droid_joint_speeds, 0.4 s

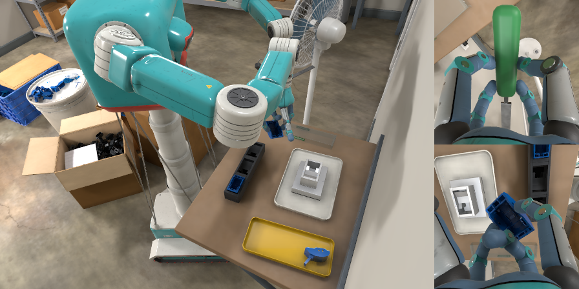R joints 68 49 -70 109 -101 102 147, 400 -236 211, -8 -26 -96, -27 94 -23, 71, tips 0 -102 103, 22 0 125, 0 -17 79, -23 0 125. L joints 62 30 -70 89 -112 84 -126, 448 100 124, 0 -1 -100, -96 26 -1, 33, tips 0 22 122, 24 0 122, 0 -24 122, -23 0 122. Torso joints 613. Base. Camera 309 -867 813, -9 69 -72, 99 3 -10

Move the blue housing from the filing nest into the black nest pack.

[-0.07, 0.21, 0.18, 0.75, 0.07, -0.20, -0.76, 0.44, 0.000, 0.000, 0.000, 0.000, 0.000, 0.000, 0.000, 0.000, 0.000, 0.000, 0.000, 0.000, 0.00, 0.00, 0.00, 0.00, 0.00, 0.00, 0.00, 0.86, 0.000, 0.000, 0.000, 0.000, 0.000, 0.000, 0.000, 0.000, 0.000, 0.000, 0.000, 0.000, 0.001, 0.000, 0.000, 0.000]
